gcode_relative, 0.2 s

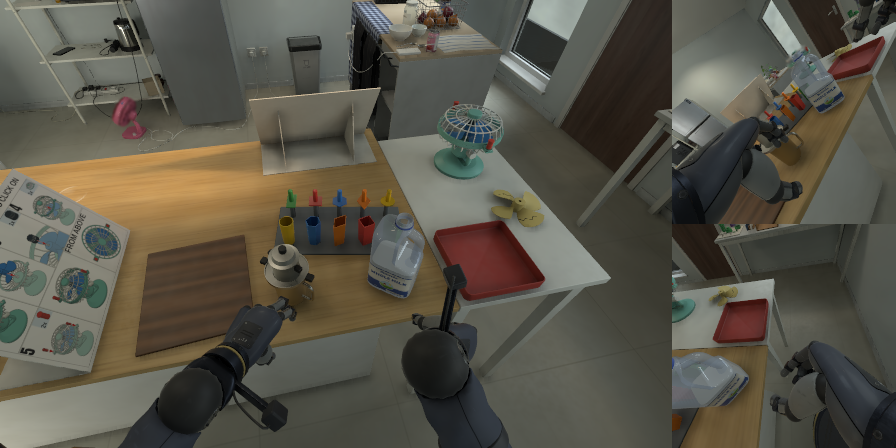R 418 -106 1068, 59 35 -73, 12 -93 -34, 18, tips 15 24 124, 15 70 126, 6 44 74, -10 40 66, -21 39 59. L 363 163 1025, 33 -5 -94, -92 20 -33, 62, tips 15 -9 125, 24 -85 125, 6 -85 125, -10 -41 66, -21 -39 60. Base. Head 10 48. Camera 127 14 1622, 66 12 -74, 17 -99 0

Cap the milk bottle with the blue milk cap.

T1 G91 G1 X0.0 Y0.0 Z0.0 A0.0 B0.0 C0.0 S17.1
T2 G91 G1 X-6.8 Y3.4 Z-8.4 A1.8 B-0.6 C0.8 S61.8
